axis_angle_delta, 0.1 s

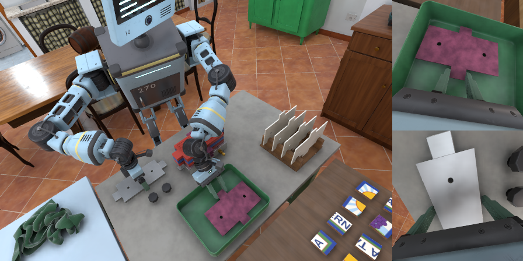R 489 -234 13, 1 0 -100, 97 25 1, 110. L 710 42 29, 55 15 -82, 27 -96 1, 35. Base. Camera 1068 -92 810, -66 17 -73, 39 91 -14

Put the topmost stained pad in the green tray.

right position: 0.0 0.0 0.0; rotation: 0.21 -0.97 0.16 0.1
left position: 0.0 0.0 -0.6; rotation: -0.13 -0.96 -0.24 0.1; gripper: 2.5
base: 0.0 0.0 0.0
